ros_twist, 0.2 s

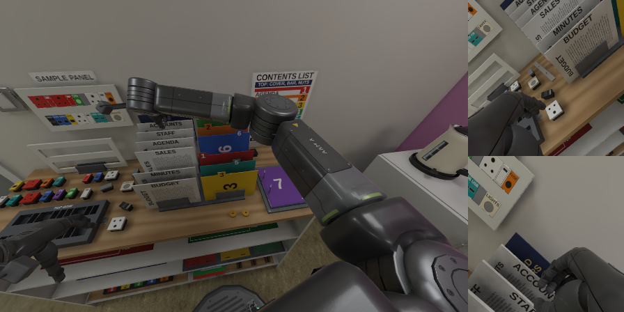R 651 -2 281, 30 -8 -95, 95 -10 31, 13, tips 15 33 124, 21 61 126, 4 61 125, -12 61 121, -28 63 109. L 361 269 143, 0 0 -100, -94 34 0, 96, tips 15 12 123, 21 -106 124, 4 -106 125, -13 -107 122, -28 -104 102. Base. Camera 76 -32 581, 67 -31 -67, -41 -91 1

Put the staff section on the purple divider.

right_twist: {linear: {x: 0.000, y: 0.003, z: -0.031}, angular: {x: 0.00, y: 0.00, z: 0.00}}
right_gripper: {position: 0.013}
right_thumb: {thumb_x: 0.000, thumb_y: 0.000, thumb_z: 0.000}
right_index: {index_x: 0.000, index_y: 0.000, index_z: 0.000}
right_middle: {middle_x: 0.000, middle_y: 0.000, middle_z: 0.000}
right_ring: {ring_x: 0.000, ring_y: 0.000, ring_z: 0.000}
right_little: {little_x: 0.000, little_y: 0.000, little_z: 0.000}
left_twist: {linear: {x: 0.000, y: 0.000, z: 0.000}, angular: {x: 0.00, y: 0.00, z: 0.00}}
left_gripper: {position: 0.096}
left_thumb: {thumb_x: 0.000, thumb_y: 0.000, thumb_z: 0.000}
left_index: {index_x: 0.000, index_y: 0.000, index_z: 0.000}
left_middle: {middle_x: 0.000, middle_y: 0.000, middle_z: 0.000}
left_ring: {ring_x: 0.000, ring_y: 0.000, ring_z: 0.000}
left_little: {little_x: 0.000, little_y: 0.000, little_z: 0.000}
cmd_vel: {linear: {x: 0.000, y: 0.000}, angular: {z: 0.00}}
